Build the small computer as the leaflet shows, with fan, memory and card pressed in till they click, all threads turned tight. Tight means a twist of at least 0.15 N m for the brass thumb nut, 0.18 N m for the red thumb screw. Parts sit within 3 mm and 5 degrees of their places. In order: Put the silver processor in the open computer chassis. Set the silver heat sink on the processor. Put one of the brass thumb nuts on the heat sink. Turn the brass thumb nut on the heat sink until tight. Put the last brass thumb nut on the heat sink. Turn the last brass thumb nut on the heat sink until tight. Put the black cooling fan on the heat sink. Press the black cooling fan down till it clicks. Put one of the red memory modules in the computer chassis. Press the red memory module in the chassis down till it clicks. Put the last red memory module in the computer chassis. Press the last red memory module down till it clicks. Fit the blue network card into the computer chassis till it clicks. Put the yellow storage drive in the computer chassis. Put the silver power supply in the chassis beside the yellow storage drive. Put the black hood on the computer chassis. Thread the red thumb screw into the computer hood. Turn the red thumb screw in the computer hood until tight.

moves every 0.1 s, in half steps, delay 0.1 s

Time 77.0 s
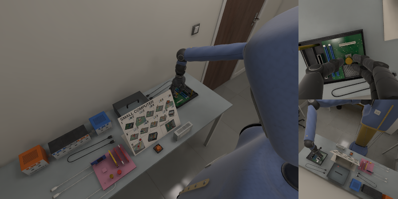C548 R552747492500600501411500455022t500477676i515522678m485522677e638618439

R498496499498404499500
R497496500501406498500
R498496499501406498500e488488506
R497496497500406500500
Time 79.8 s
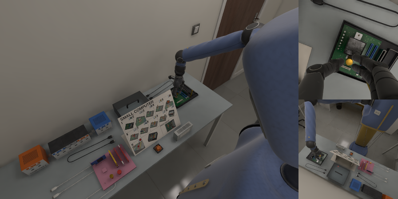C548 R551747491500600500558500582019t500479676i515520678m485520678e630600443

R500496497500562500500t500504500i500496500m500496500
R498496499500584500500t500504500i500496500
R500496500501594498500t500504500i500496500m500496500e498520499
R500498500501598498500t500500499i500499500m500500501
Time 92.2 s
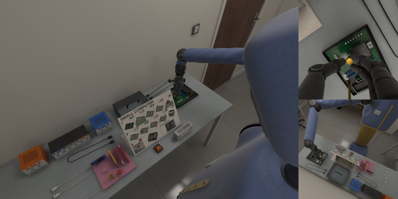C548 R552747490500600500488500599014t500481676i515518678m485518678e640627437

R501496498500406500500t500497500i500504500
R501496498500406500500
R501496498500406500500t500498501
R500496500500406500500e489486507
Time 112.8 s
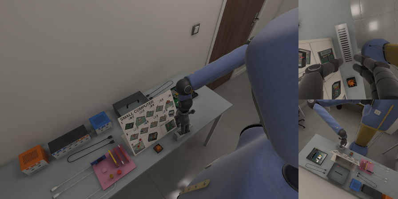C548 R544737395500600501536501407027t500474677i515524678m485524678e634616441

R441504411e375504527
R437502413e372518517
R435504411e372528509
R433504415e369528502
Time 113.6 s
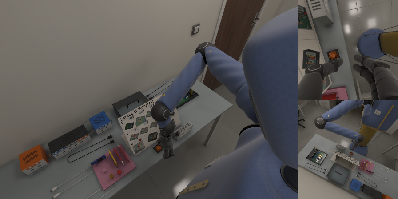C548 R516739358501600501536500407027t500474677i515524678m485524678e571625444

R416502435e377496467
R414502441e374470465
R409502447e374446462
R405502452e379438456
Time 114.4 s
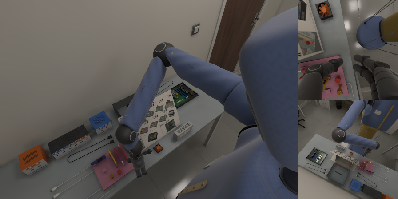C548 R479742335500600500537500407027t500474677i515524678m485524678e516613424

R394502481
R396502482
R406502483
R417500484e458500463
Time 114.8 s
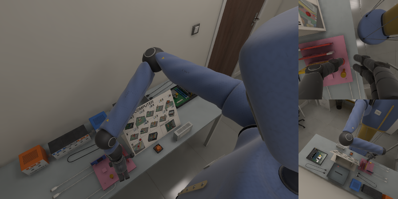C548 R454743330501600500537499407027t500474677i515524678m485524678e503614415

R438500488
R457500493
R478500495
hold
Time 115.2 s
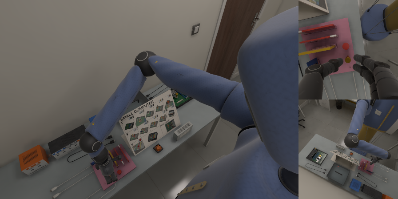C548 R439743328501600500537500407027t500474677i515524678m485524678e496614408

hold
R500498497
hold
hold
hold
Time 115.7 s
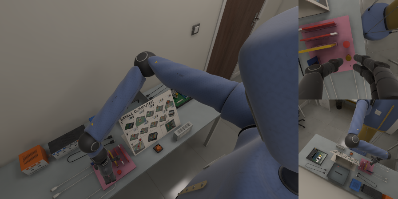C548 R438743327500600500537500407027t500474677i515524678m485524678e495614408

hold
hold
R501500498
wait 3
R498508499
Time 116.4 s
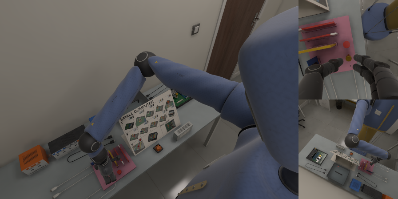C548 R438744327500600500537500407027t500474677i515524678m485524678e495614408

R496520499
R497528497
R498530499
R500526497
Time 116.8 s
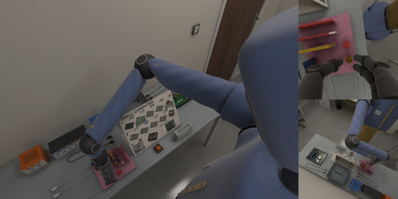C548 R438749328500600500537500407027t500474677i515524678m485524678e495617407

R500518497
R500508497
hold
hold
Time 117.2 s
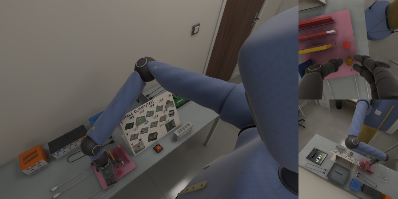C548 R438752328500600500537500407027t500474677i515524678m485524678e495621406

Rt500505500i500496500m500496500
Rt500506500i500495500m500495500
Rt500506500i500495500m500495500
Rt500506500i500495500m500495500
Rt500506500i500495500m500495500
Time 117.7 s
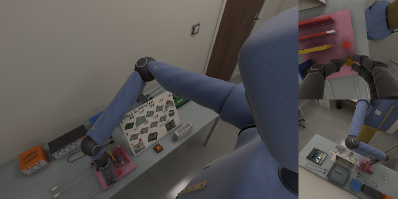C548 R438752328500600500537500407017t500480677i515520678m485520678e495621406

Rt500506500i500495500m500495500
Rt500500499i500495500m500499500
Rt500504498i500498499m500498499
Rt500509497i500496498m500494498
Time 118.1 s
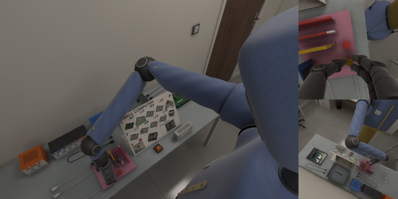C548 R438752328500600500537500407012t500482677i515516679m485517679e495621407

Rt500513495i500494497m500492497
Rt500509497i500494498m500493498
Rm500492497
Rt500508497i500494498
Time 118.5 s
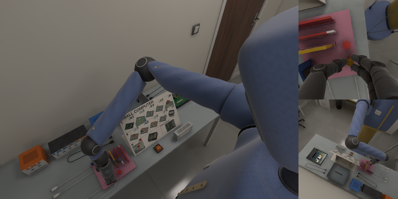C548 R438752328500600500537500407009t500485677i515516678m485517678e495621406

hold
hold
R500476497t500509496i500493497
R500452497
R500426497m500491497e501448511
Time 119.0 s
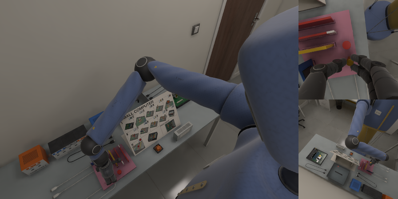C548 R438751328500600500537500407009t500485677i515516678m485517678e495620407

R500410497t500510496e501436511
R497394497t500511495i500492497m500490496e501432508
R498390499e504432508
R500388497e507426511
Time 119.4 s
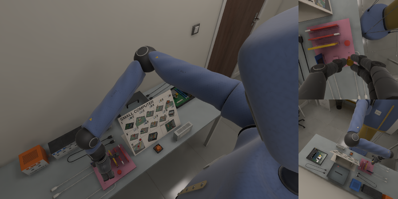C548 R438732328499600500537500407009t500485676i515515678m485517678e496606409

R498388496t500511496e508426509
R498390496e507428503
R497386497e512424504
R500388497e515430504
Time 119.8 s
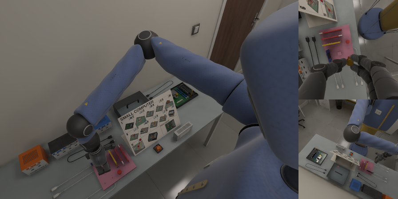C548 R437707328499600500537500407008t500485676i515515678m485517678e497589411

R500386500e517428504
R509396515500498497500e531432515
R521406535500492497500e548430523
R535426559500486500500e571404530
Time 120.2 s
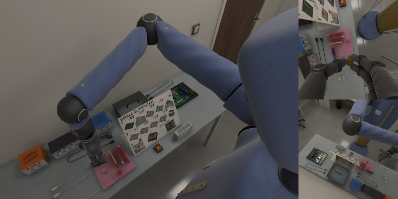C548 R438684329500600500538500407008t500485676i515515678m485517678e502573412

R545446578500484500500e588374522
R553464587501482498500e594374517
R555478591500480497500e595422528
R554490593498478499500e595470541
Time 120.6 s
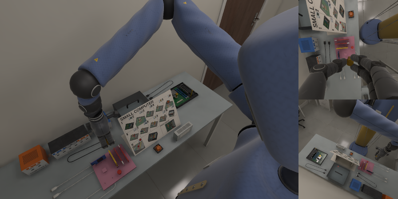C548 R448672346500600501548501413008t500485677i515515678m485517678e520549417

R554498593500478500500
R554504593501476498500
R554504593501474498500
R555506591501474498500e591506538
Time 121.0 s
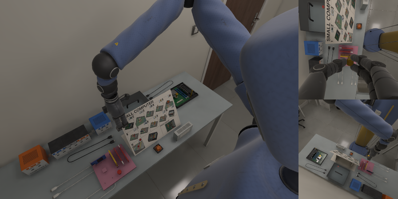C548 R458671364500600500561500421008t500485677i515515678m485517678e540545427

R556508589501474498500e592504533
R555508591500472500500e589504526
R555510591502470501500
R555510591503470500500
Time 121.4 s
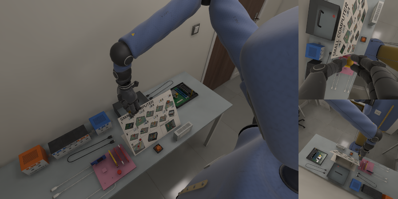C548 R471673388500600499578499437008t500485677i515515678m485517678e560545434

R555510591501470498500e585530525
R554508593501470498500
R555510591503470500500
R555510591503468500500
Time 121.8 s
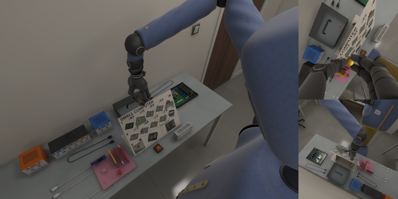C548 R482675407500600499589499454008t500485677i515515678m485517678e579550439

R555508591503468500500e570512506
R555508591501470498500e567508503
R554508593500470500500e561510501
R555508591502470501500e557512500
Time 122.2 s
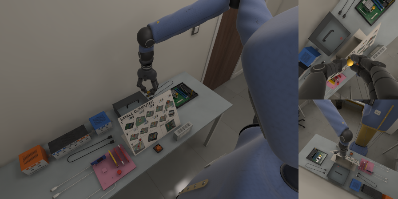C548 R495678430500600499598500479008t500485677i515515678m485517678e595552441

R555508591503470500500
R555508591503470500500
R555508591503472500500
R555508591503472500500e543536504
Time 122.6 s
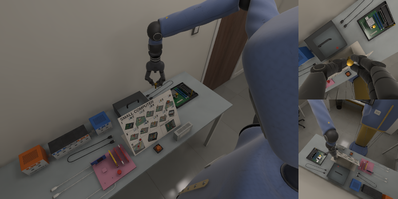C548 R507681452500600499600500502008t500485677i515515678m485517678e608555441

R555510591501472498500e536540506
R555514591501474498500e527530504
R552516588503476500500e517516501
R552520588503478500500e517530504
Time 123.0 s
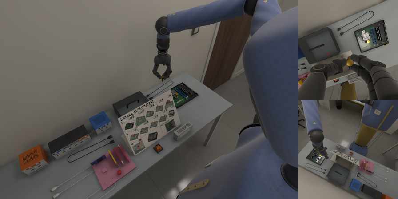C548 R517684470500600499598500520008t500485677i515515678m485517678e616561441

R553524587503478500500e516546508
R553532587503480500500
R551542583503482500500
R543556574503482500500e488544511
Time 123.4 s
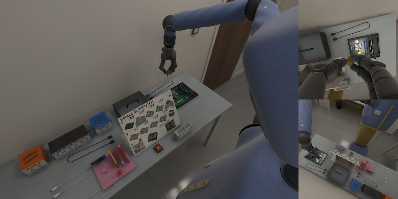C548 R530691493500600499592500538008t500485677i515515678m485517678e620568442

R536570560503484500500e489564514
R522582536e489574514
R510588513503496500500
R502596501
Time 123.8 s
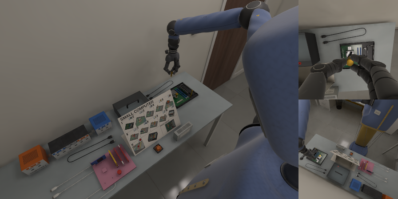C548 R538706507500600499588500548008t500485677i515515678m485517678e618579445

R498602496
R499598494
R499586494
R498568496
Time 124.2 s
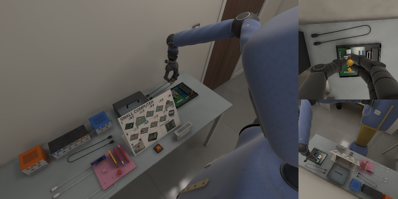C548 R538726508501600499587499549008t500485677i515515678m485517678e614590447

R499548494
R501524496
R500506497
hold
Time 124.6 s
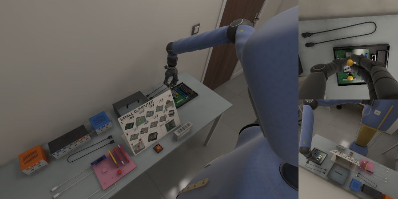C548 R538740508501600500587500549008t500485677i515515678m485517678e611597447

hold
hold
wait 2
R499494494
hold
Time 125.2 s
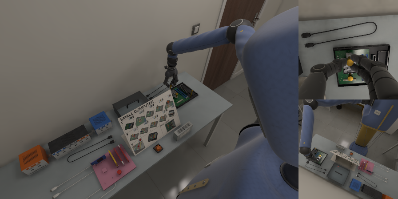C548 R538740508500600500587500549008t500485677i515515678m485517678e611597447

hold
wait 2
R498500499
R498504499t500510496m500489496
R498506499
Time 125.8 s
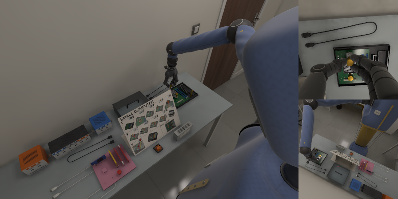C548 R538740508500600500587500549008t500485677i515515678m485517678e611597447

R500506500
R500504500
R500504497
R500504497
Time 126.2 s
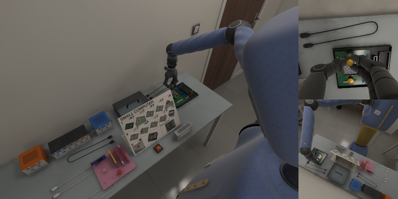C548 R538743508500600500587500549008t500485677i515515678m485517678e610598447

R498504499
R498504499
R500506497
R501506496
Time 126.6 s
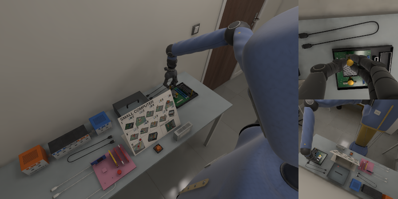C548 R538745509500600500587500549008t500485677i515515678m485517678e609600447

R501504496
R498502496
R498502496
R500504497
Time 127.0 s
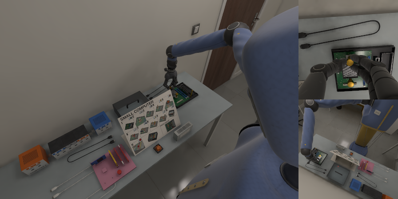C548 R538746508500600500587500549008t500485677i515515678m485517678e609601447

R500504497
hold
hold
hold
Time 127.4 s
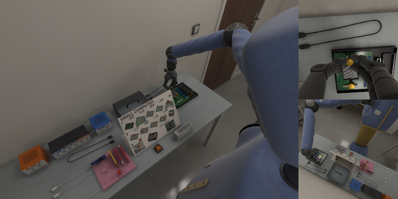C548 R538748508500600500587500549008t500485677i515515678m485516678e608602447

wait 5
R503496497499516502500
R504496495499534502500t500509496i500494497m500491496
R502496494500556500500t500509497i500495498
R501496496500576500500t500508497m500492497
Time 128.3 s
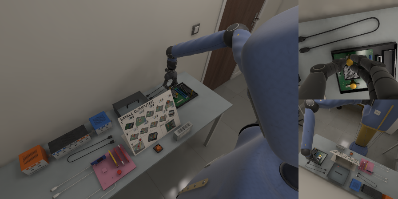C548 R538748508500600500591500541008t500484677i515515677m485516678e609603447

R503496497500590500500m500493497
R504496495500598500500
R504496495500604500500t500508497i500496499m500493498
R502496494500604500500m500494498e498528499
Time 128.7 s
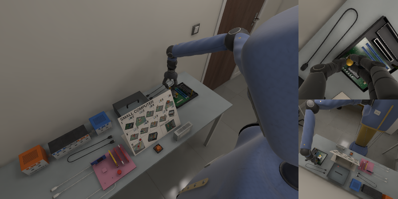C548 R538748509499600500597501474009t500484677i515515677m485516677e612608447

R502496494498602499500
R502496494498602499500
R502496494500602500500
R502496494500600500500
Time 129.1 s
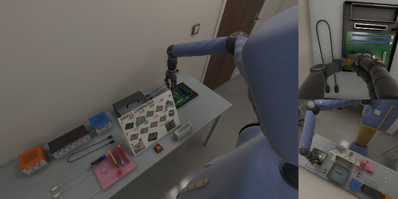C548 R538748510500600500551500414009t500483677i515514678m485515677e614613446

R503496493500600500500
R501496493498600499500e491524498
R501496493498598499500i500498499m500495498
R501496493500598500500
